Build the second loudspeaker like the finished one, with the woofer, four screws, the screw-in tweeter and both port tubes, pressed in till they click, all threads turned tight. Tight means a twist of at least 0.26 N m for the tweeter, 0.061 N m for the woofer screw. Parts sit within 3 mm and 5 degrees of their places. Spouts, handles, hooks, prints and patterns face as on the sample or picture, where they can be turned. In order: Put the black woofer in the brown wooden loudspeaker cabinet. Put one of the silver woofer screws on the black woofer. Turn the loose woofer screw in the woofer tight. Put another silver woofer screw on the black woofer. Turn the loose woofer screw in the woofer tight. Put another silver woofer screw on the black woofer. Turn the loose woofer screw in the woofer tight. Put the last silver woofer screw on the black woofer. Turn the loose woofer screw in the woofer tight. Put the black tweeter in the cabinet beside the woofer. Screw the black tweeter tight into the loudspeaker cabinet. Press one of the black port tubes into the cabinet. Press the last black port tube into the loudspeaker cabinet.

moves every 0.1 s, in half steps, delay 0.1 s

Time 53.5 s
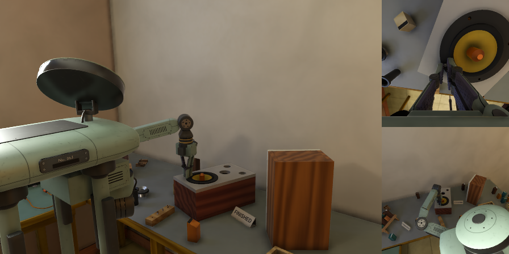C511 R490628614500600500578500437007e405589595

R499500508500614500500e502498500
R501500508500614500500e502498500
R501500508500614500500e504506503
R503500507500616500500e502494498
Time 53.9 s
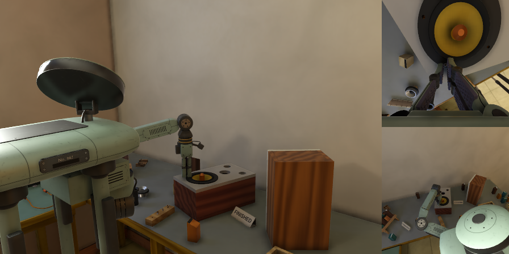C511 R489628615500600499504499400007e404588594

R503500507500612500500
R505500505500614498500e504504503
R505500505500616498500e502494498
R506500503500612500500
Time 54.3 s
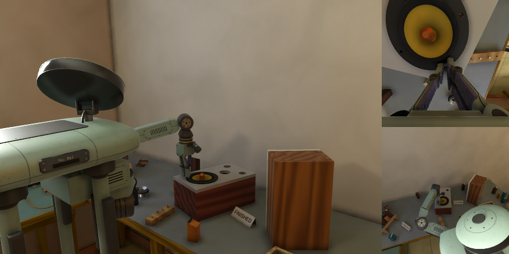C511 R490628616500600500425499433007e405589595

R508500501502612500500e506498501
R508500501500616500500e504496501
R506500499500614500500e504504503
R507500497500614500500e502494498
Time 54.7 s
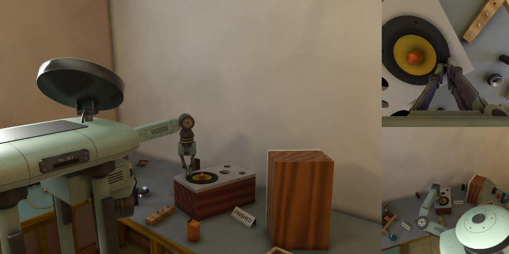C511 R491628617500600500401500513007e407589595

R505500497500612500500
R505500497500606500510
R502500498500566500506
hold
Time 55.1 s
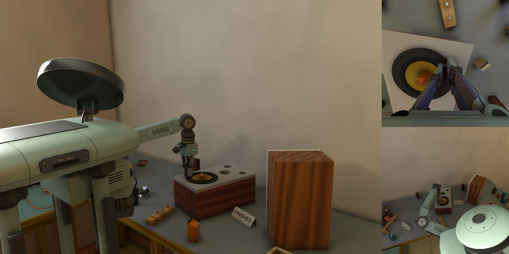C511 R493628616500600500443500582008e408590596

hold
R500500500500492500500
R498500502500452500500
R495500503500408500500e492472488
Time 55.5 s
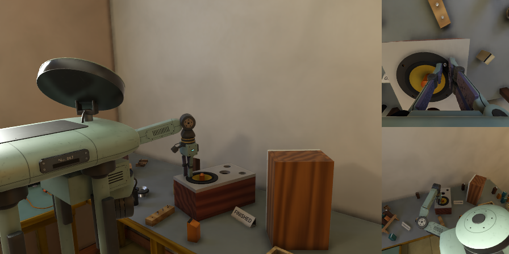C511 R493628616500600500451500587013e408591596

R495500503500388500500
R493500503500386500500
R493500503500386500500
R494500501500386500500
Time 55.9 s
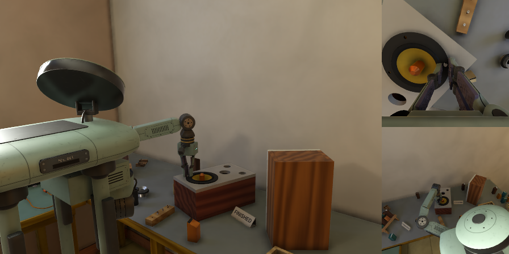C511 R492628617500600500404500529013e406585594

R494500499500386500500e492476488
R494500497500384498500e489488492
R494500497500386500500e493490493
R497500495500386500500e496500499
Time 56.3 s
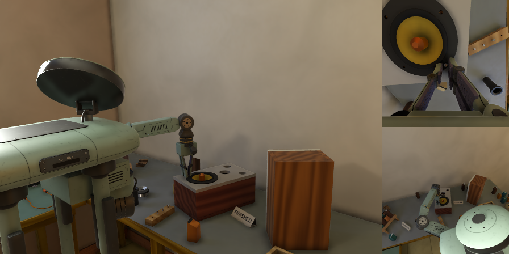C511 R490628616500600500416500446013e405580591

R497500493500384500500e496498497
R497500493500386500500e496502499
R499500494500386500500e500500500
R501500494500388500500e500504502
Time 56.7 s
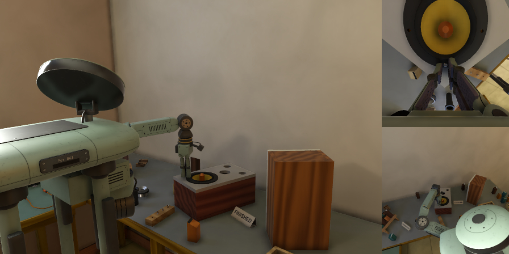C511 R490628615500600500488500401013e404580591

R503500494500388500500e500496498
R505500495500384500500e502502502
R505500495500386500500e502498500
R505500497500386500500e504504503
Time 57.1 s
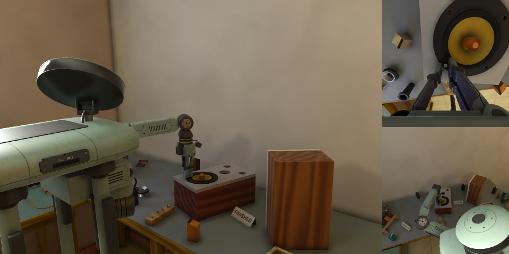C511 R490628614500600500567500426013e404580591

R504500499500384500500e502496498
R506500499500384500500e506502503
R506500499500388500500e506498501
R508502501500388500500e506504503
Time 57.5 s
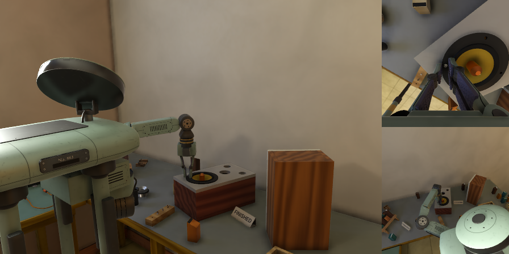C511 R491628613500600500600500503013e405580591

R506500503500386500500e506498501
R505500505500384500500e507506505
R503500505500384500500
R503500505500392500487
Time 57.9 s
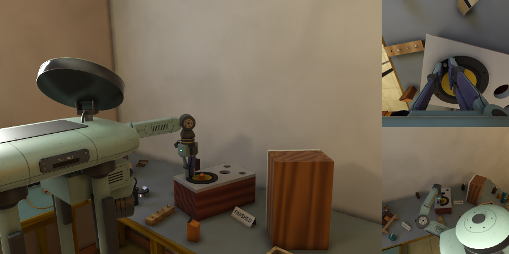C511 R493628614500600500563500577013e406580591

R501500504500432500500
hold
hold
R500502502500500500500
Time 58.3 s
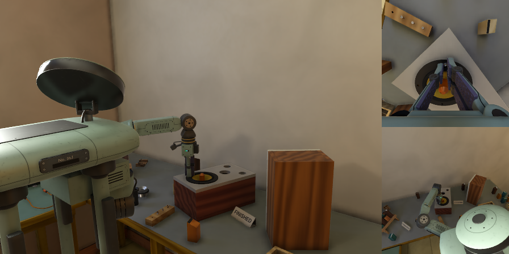C511 R493628615500600500517500599007e407576590

hold
hold
hold
hold
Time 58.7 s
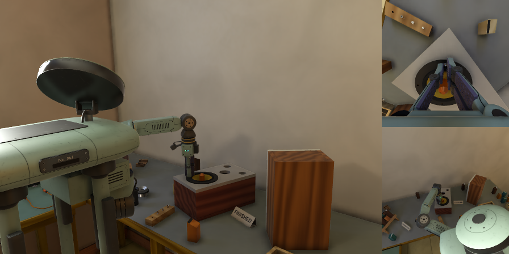C511 R493628615500600500517500599006e407576590

hold
R498502498502548500500e496522510
R497502495502596500500
R495502495500614500500
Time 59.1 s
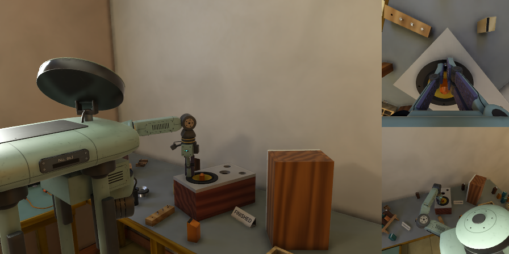C511 R493628614500600500530500595006e407578590

R494502497498614500500
R494502499498614500500
R494502501500614500500
R494502501500612500500
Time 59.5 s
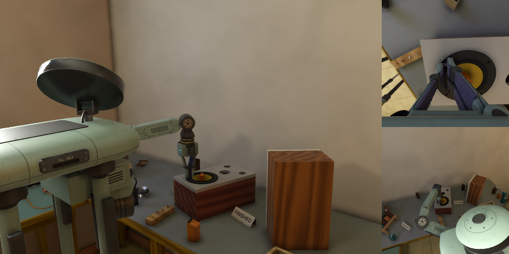C511 R492628613500600500592500539006e406585594

R493502503500616500500e496508501
R493502505500616500500
R495502505500616500500e494496497
R497502508500614500500
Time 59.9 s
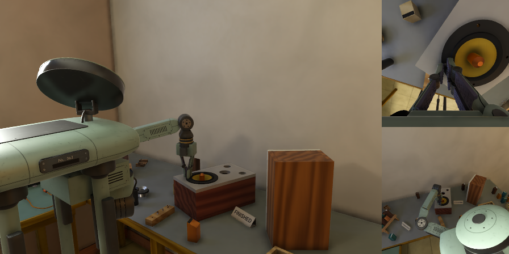C511 R490628613500600499589500455006e405589595

R497502508502614500500e496496497
R499502508500614500500e496496497
R501502508500614500500e500500500
R503502509500614500500e500498500
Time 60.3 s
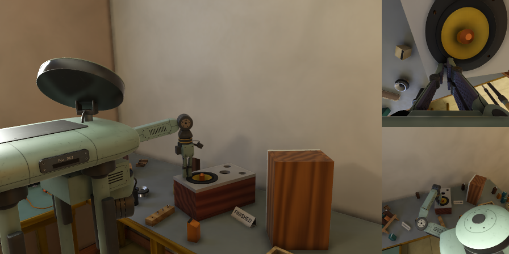C511 R489628614500600500525500403006e404588594

R503502509500616500500e504506503
R505502507500614500500e502500500
R505502505500612500500e504498501
R507502505500614498500e507508505
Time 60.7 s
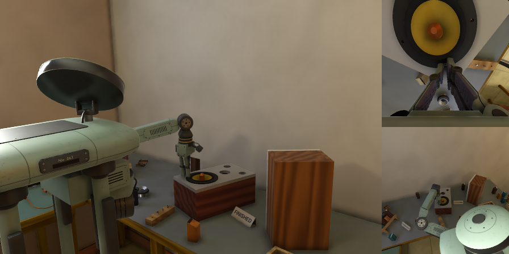C511 R490628616499600500442499418006e405588594

R508502503500614500500e504498501
R508502501500614500500e506500501
R508502499500612500500e504500501
R506502499500612500500e502498500
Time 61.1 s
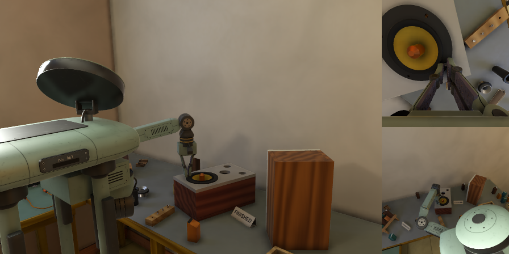C511 R491628617500600500400500491006e406589595

R507502497500614500500
R505502497500614500500
R505502497500604500510e503512505
R503502496500568500507
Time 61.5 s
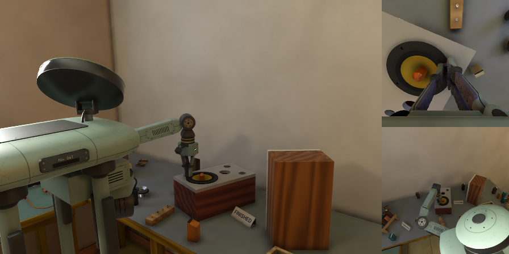C511 R492628616500600500427500569006e408591596

R500502498500524500500
R500502500
R500502500500492500500
R498502502500454500500
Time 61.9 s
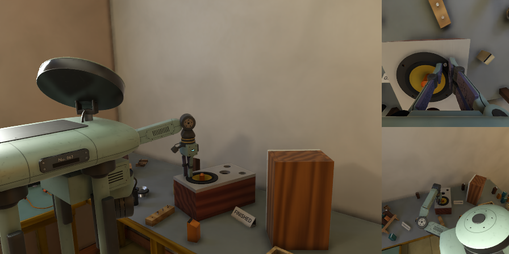C511 R493628616500600500452500588013e408591596

R497502504500412500500e492474488
R495502505500392500500
R493502505500388500500
R495502503500390498500
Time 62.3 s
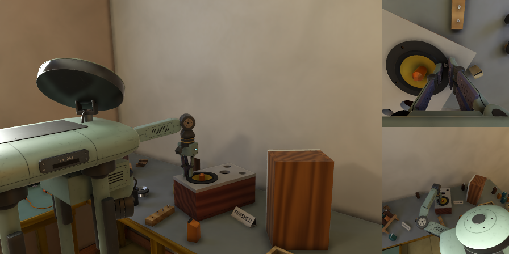C511 R492628616500600500413500549013e407587594

R496502501500392500500
R494502501500388500500
R494502499500390500500e491488492
R494502497500390500500
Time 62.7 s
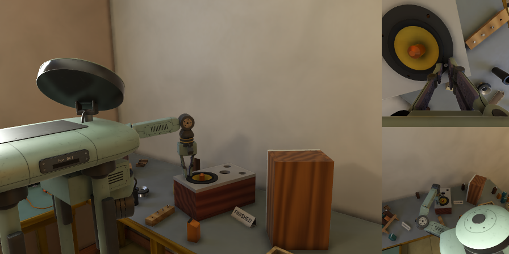C511 R491628617500600500405500468013e405580591

R497502495500388500500e496502499
R497502493500388500500e496502499
R499502494500390500500e495508503
R499502494500390500500e498500500
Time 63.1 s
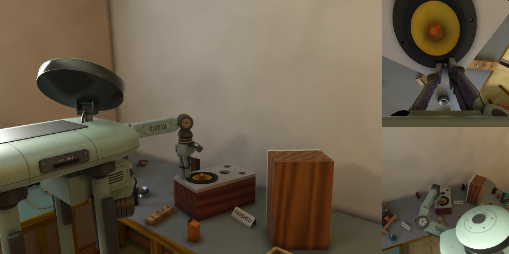C511 R490628616500600500460500408013e404580591

R501502494500388500500e498506502
R501502496500386500500e500498498
R503502494500388500500e502498500
R505502495500388500500e502498500
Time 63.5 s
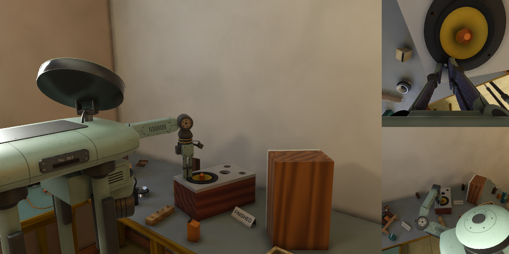C511 R490628614500600500541500409013e404580591

R507502497500388500500e504502503
R506502499500390500500e504500501
R506502499500390500500e504502503
R506502499500390500500e506502503
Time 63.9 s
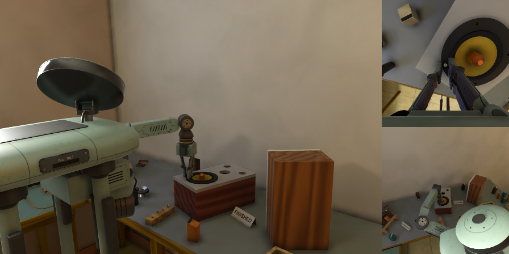C511 R491628613500600500595500470013e404580591

R506502501500396500487e506500501
R504502503500434500500
hold
hold
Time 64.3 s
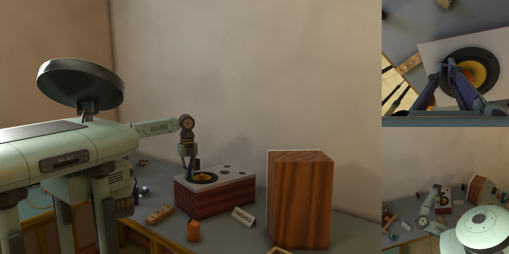C511 R492629614500600500593500538008e405580591

hold
hold
hold
hold
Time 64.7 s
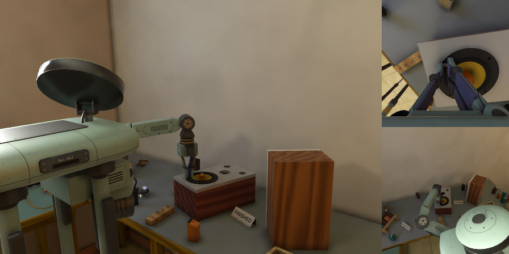C511 R492629614500600500592500539007e405579591

hold
hold
R498500500500546500500
R496500499500592500500e497536516
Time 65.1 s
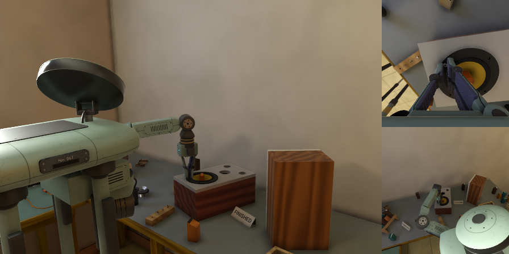C511 R492629614500600500592500539007e405580591

R494500499500608500500
R494500501500610500500
R495500503500610500500
R495500503500608500500e498508502
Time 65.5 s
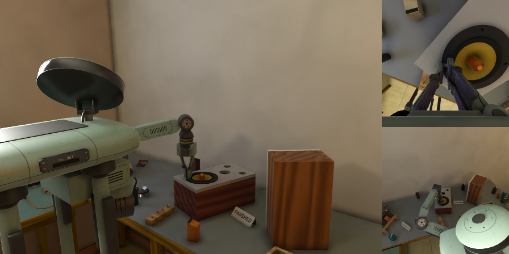C511 R491629613500600500594500465007e405587594

R495500505500608500500
R497500506500610500500e498496498
R497500506500612500500e500494498
R499500506500610500500
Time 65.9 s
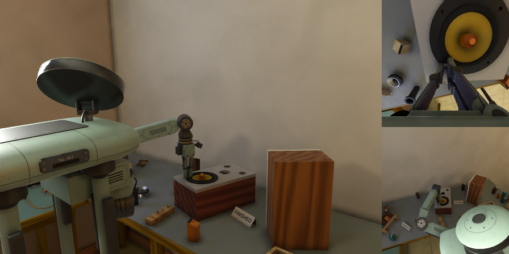C511 R490629614500600500538500408007e404589594

R501500506500608500500e502498500
R501500506500606500500e502492498
R503500507502610500500e504504503
R503500507502610500500e504498501
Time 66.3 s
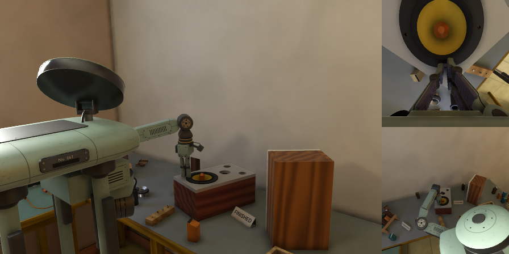C511 R490629616500600500458500409006e405589594

R505500505500610500500
R505500505500610500500e504500501
R506500503500608500500e502494498
R506500501500608500500
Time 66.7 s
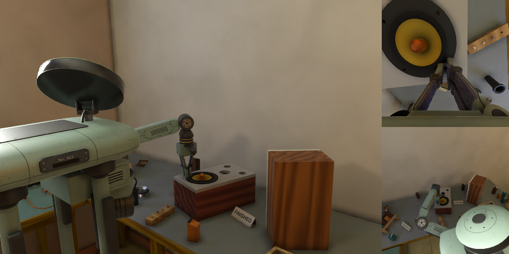C511 R491629616500600500405500470006e406589595

R506500501500612500500e504494499
R506500499500604500500e503488496
R504502501502562500500
R502502500500524500500
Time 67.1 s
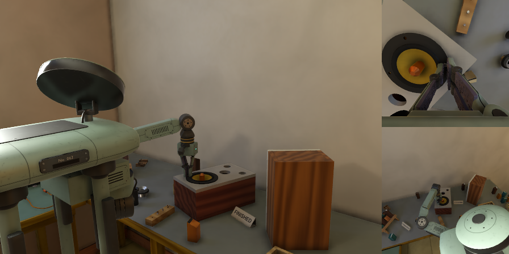C511 R492629616500600500412500547006e407588595

hold
hold
R500502502500500500510
hold
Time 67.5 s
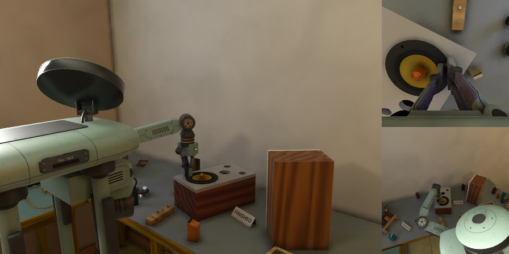C511 R492629616500600500417500556006e407589595

hold
hold
hold
hold
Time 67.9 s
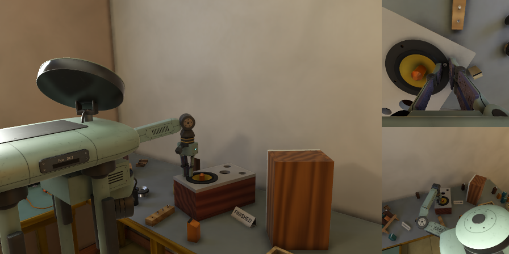C511 R492628616500600500418500557016e407589595

R502502500500498500484
hold
hold
R498502500
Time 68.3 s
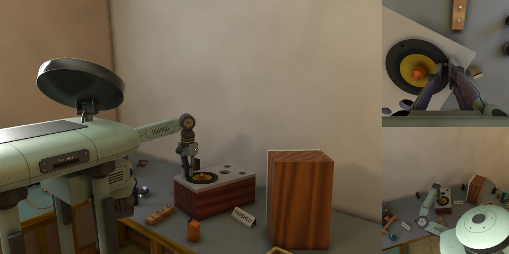C511 R492629616500600500417500556009e407589595

hold
hold
hold
hold
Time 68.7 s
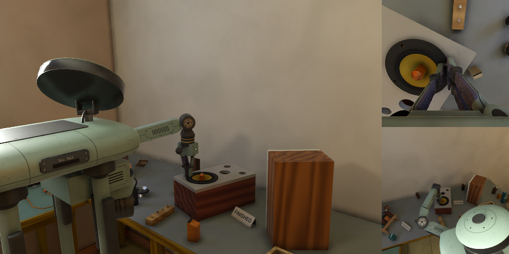C511 R492629616500600500417500556007e407589595

R500502500500500500500
hold
hold
R500502498500548500500
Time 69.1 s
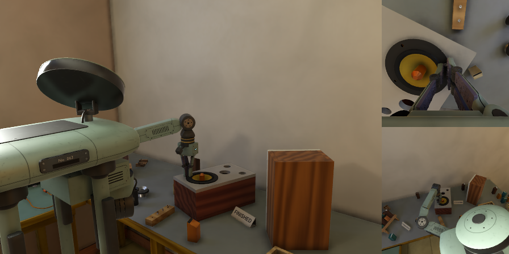C511 R492629616500600500417500556006e407589595

R503502496500588500500
R501502496500568500500
hold
hold
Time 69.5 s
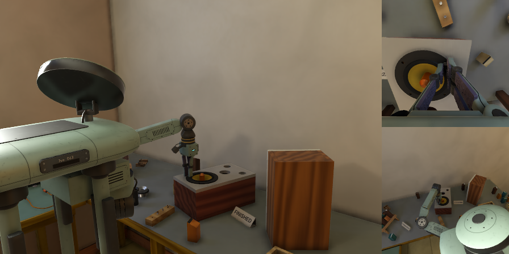C511 R493629616500600500448500585007e408592596

hold
R498502500500502502510
R498502500500502502509
hold
hold
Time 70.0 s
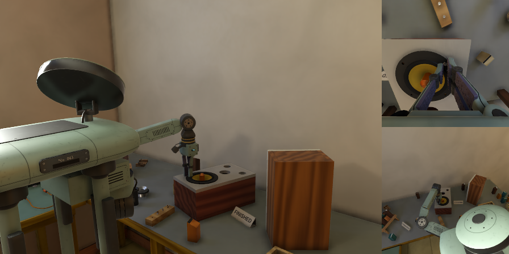C511 R493628616500600500448500586010e408592596

hold
hold
hold
hold
R500488498500498500500
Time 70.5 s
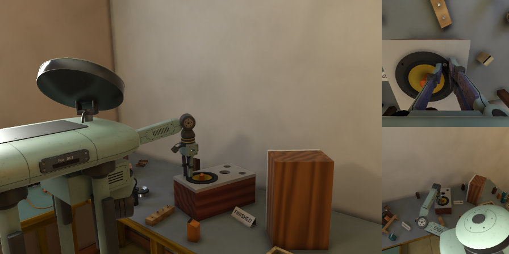C511 R493628616500600500449500586016e408592596

R499472496500494498505
R486458487505476497500
R470454477507454495500
R455468464510440491500
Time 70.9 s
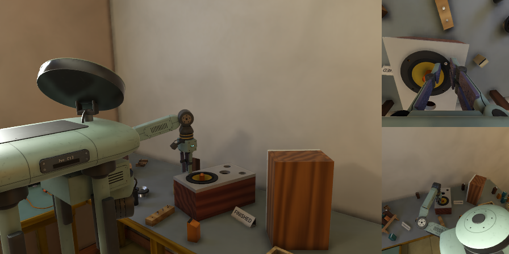C511 R490622614501600502438499578021e407589595

R449488457510434490500
R447498456508430487500
R448502459506428487500e427478453
R452500461504430489500e437474451
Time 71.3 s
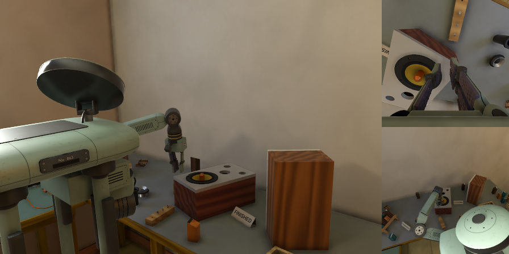C511 R479619605507599512407502538021e392584587

R453500464500430488500e445478452
R455502464498430489500e449480453
R455504464496430489500e457498464
R457510464493430491500e462514475
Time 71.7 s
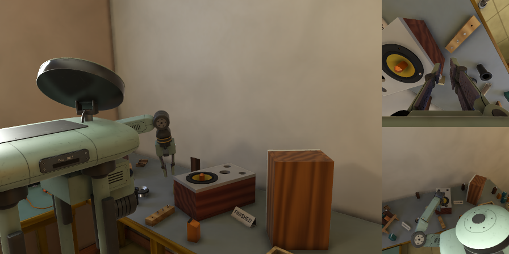C511 R469619597507598517402510485021e378579576

R459516467489430492500e466506472
R461526467487430496500
R465534470484430497500
R470546475484430497500e480518488
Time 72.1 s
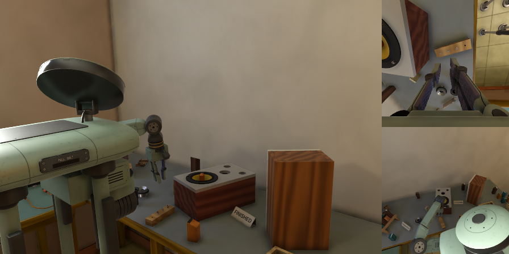C511 R460624589504599512424511436021e370579569

R475554480486430500500e482524497
R482566487488430500500e489512494
R489570492490432500500e495526507
R495572495492440501500e497534516
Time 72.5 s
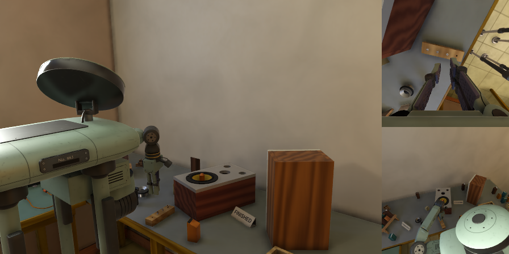C511 R455637585501600504467504406021e366582567

R500566498494454501500e502516511
R502550500498474502500
R500532500500490500500
R500516500
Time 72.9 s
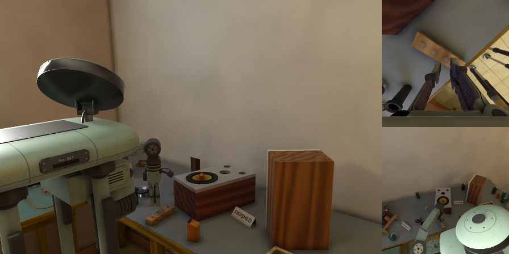C511 R455650585499600500496500400021e367586569

hold
R500500500
hold
R500502500500500500495
R500512500
R500522500
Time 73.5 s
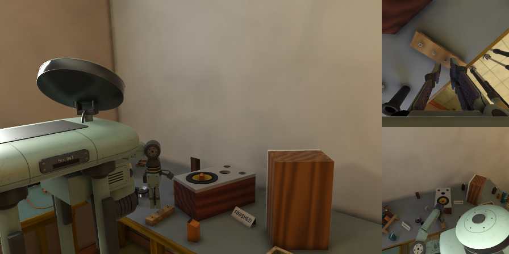C511 R455651585500600500496500400020e366587569

R498526500
R498524500
R500520500
R502516500
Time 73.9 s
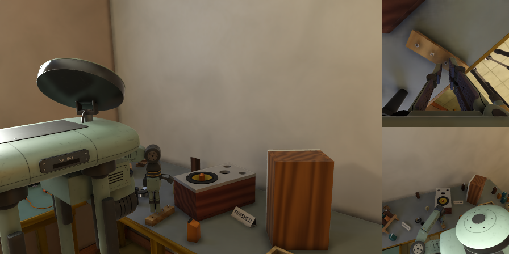C511 R455656585500600500496500400016e366589570

hold
hold
hold
R498500500500500500484
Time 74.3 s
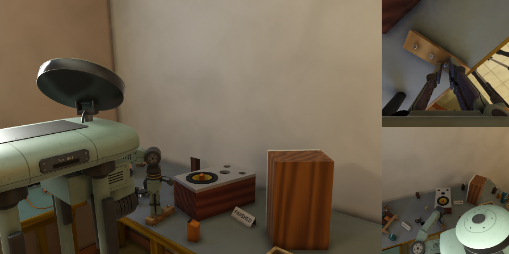C511 R455658585500600500496500400016e366590571

hold
R500500500
hold
hold
